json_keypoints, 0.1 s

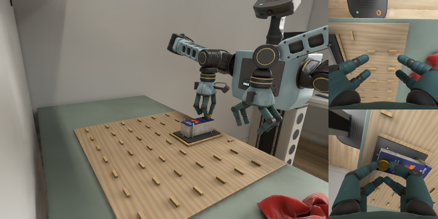R 368 -54 94, 0 0 -100, 94 35 0, 19, tips 19 -17 131, 19 18 131, -19 8 128, -19 -6 128. L 380 178 115, 0 0 -100, -1 100 0, 54, tips 19 35 118, 19 -35 118, -19 -35 118, -19 35 118. Base. Camera 927 516 357, -51 -80 -31, -85 53 3
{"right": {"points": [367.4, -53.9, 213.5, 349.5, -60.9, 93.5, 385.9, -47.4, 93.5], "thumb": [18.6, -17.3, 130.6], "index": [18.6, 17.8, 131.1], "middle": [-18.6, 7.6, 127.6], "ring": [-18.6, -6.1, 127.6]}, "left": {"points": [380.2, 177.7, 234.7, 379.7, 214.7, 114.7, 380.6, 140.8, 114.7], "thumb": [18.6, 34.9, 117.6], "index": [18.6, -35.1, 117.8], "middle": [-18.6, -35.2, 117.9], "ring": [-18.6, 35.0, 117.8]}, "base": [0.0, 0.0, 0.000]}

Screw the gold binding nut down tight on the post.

{"right": {"points": [354.7, -53.9, 214.1, 343.4, -50.3, 94.1, 365.8, -58.5, 94.1], "thumb": [18.7, -9.7, 128.1], "index": [18.6, 4.2, 126.5], "middle": [-18.6, 5.3, 126.3], "ring": [-18.6, -4.0, 126.2]}, "left": {"points": [379.9, 177.6, 234.6, 379.6, 214.8, 114.6, 380.5, 140.8, 114.5], "thumb": [18.6, 34.4, 117.1], "index": [18.6, -35.5, 117.9], "middle": [-18.6, -35.5, 117.9], "ring": [-18.6, 34.7, 117.9]}, "base": [0.1, 0.0, 0.000]}
